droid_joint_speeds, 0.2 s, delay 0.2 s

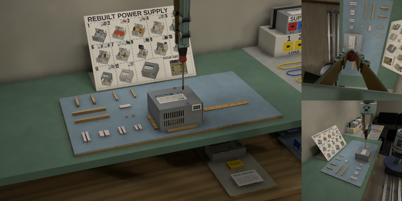R joints 10 39 71 0 71 -26, 915 -149 304, 0 0 -100, 28 -96 0, 30. Torso joints 67. Base. Camera 914 1263 816, 7 -89 -46, -100 -6 -3

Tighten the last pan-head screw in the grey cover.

[-0.03, -0.03, 0.07, -0.02, -0.05, -1.12, 0.88, 0.000, 0.000, 0.000, 0.00]
